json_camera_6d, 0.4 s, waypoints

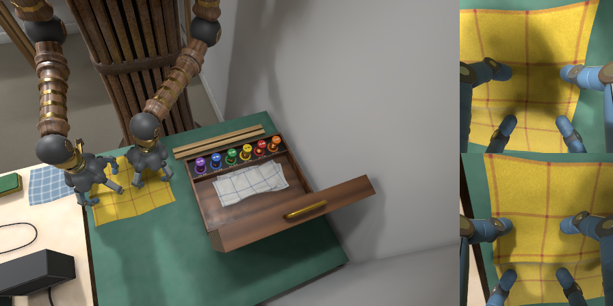R -454 116 920, 3 44 90, 92 34 -20, 94, tips 0 -57 179, 56 0 179, 0 57 179, -59 2 179. L -304 70 961, -21 52 83, 37 -74 56, 93, tips 0 57 179, 57 0 179, 0 -56 179, -57 -1 179. Camera 922, 9 -49 -87
{"right": {"position": [-0.454, 0.116, 0.920], "rotation": [0.393, -0.829, 0.398, 0.919, 0.340, -0.199], "gripper": 0.094, "thumb": [0.000, -0.057, 0.179], "index": [0.056, 0.000, 0.179], "middle": [0.000, 0.057, 0.179], "ring": [-0.059, 0.002, 0.179]}, "left": {"position": [-0.304, 0.070, 0.961], "rotation": [-0.904, -0.426, 0.035, 0.371, -0.742, 0.559], "gripper": 0.093, "thumb": [0.000, 0.057, 0.179], "index": [0.057, 0.000, 0.179], "middle": [0.000, -0.056, 0.179], "ring": [-0.057, -0.001, 0.179]}}

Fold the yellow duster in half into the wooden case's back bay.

{"right": {"position": [-0.460, 0.114, 0.922], "rotation": [0.392, -0.831, 0.394, 0.919, 0.337, -0.203], "gripper": 0.079, "thumb": [0.000, -0.049, 0.179], "index": [0.049, 0.000, 0.179], "middle": [0.000, 0.049, 0.179], "ring": [-0.051, 0.000, 0.179]}, "left": {"position": [-0.302, 0.065, 0.967], "rotation": [-0.903, -0.428, 0.032, 0.370, -0.741, 0.560], "gripper": 0.080, "thumb": [0.000, 0.050, 0.178], "index": [0.050, 0.000, 0.179], "middle": [0.000, -0.048, 0.179], "ring": [-0.050, 0.000, 0.179]}}
